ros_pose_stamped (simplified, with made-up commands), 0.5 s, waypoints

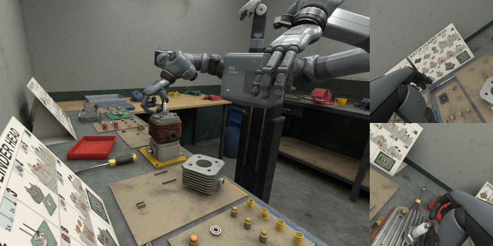R 569 -82 178, 0 0 -100, 96 -27 0, 6, tips 17 31 108, 25 63 109, 6 44 72, -13 40 65. L 539 371 326, 0 0 -100, -100 0 0, 96, tips 17 13 122, 29 -106 123, 6 -107 125, -18 -107 121. Base. Camera 976 585 379, -62 -73 -29, -77 64 4
right_pose: {position: {x: 0.5691, y: -0.0823, z: 0.1777}, orientation: {x: -0.798, y: -0.603, z: 0.000, w: 0.002}}
right_gripper: {position: 0.0063}
right_thumb: {thumb_x: 0.0171, thumb_y: 0.0306, thumb_z: 0.1078}
right_index: {index_x: 0.0254, index_y: 0.0627, index_z: 0.1092}
right_middle: {middle_x: 0.0056, middle_y: 0.0442, middle_z: 0.0723}
right_ring: {ring_x: -0.0131, ring_y: 0.0400, ring_z: 0.0652}
left_pose: {position: {x: 0.5394, y: 0.3707, z: 0.3263}, orientation: {x: -0.708, y: 0.707, z: 0.002, w: 0.001}}
left_gripper: {position: 0.0960}
left_thumb: {thumb_x: 0.0170, thumb_y: 0.0127, thumb_z: 0.1219}
left_index: {index_x: 0.0291, index_y: -0.1060, index_z: 0.1235}
left_middle: {middle_x: 0.0056, middle_y: -0.1070, middle_z: 0.1246}
left_ring: {ring_x: -0.0180, ring_y: -0.1070, ring_z: 0.1210}
base: {forward: 0.0000, left: 0.0000, turn_left: 0.000}

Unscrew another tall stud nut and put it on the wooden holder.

right_pose: {position: {x: 0.5696, y: -0.0831, z: 0.1785}, orientation: {x: -0.822, y: -0.570, z: 0.004, w: -0.001}}
right_thumb: {thumb_x: 0.0172, thumb_y: 0.0307, thumb_z: 0.1079}
right_index: {index_x: 0.0249, index_y: 0.0620, index_z: 0.1091}
right_middle: {middle_x: 0.0056, middle_y: 0.0437, middle_z: 0.0751}
right_ring: {ring_x: -0.0132, ring_y: 0.0402, ring_z: 0.0666}
left_pose: {position: {x: 0.5396, y: 0.3711, z: 0.3262}, orientation: {x: -0.708, y: 0.707, z: 0.002, w: 0.001}}
left_thumb: {thumb_x: 0.0168, thumb_y: 0.0126, thumb_z: 0.1220}
left_middle: {middle_x: 0.0056, middle_y: -0.1069, middle_z: 0.1246}
